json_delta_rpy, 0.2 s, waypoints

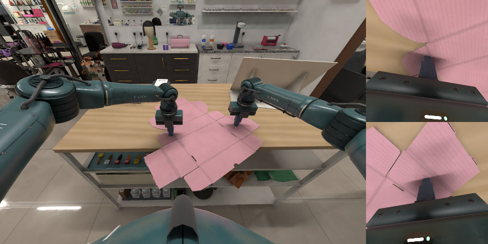R 606 -272 856, 6 -1 -100, -1 -100 1, 0. L 538 56 855, 1 0 -100, 0 -100 0, 0. Base. Head 0 41. Camera 112 0 1296, 75 0 -66, 0 -100 0

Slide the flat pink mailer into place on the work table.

{"right": {"position": {"x": -30.7, "y": -3.4, "z": -4.0}, "rotation": {"roll": 0.0, "pitch": 3.2, "yaw": 0.6}}, "left": {"position": {"x": 22.1, "y": 4.9, "z": -3.0}, "rotation": {"roll": 0.1, "pitch": -0.4, "yaw": 0.0}}, "base": {"forward": 0.1, "left": -0.1, "turn_left": 0.0}, "head": {"pan": -0.1, "tilt": 0.0}}
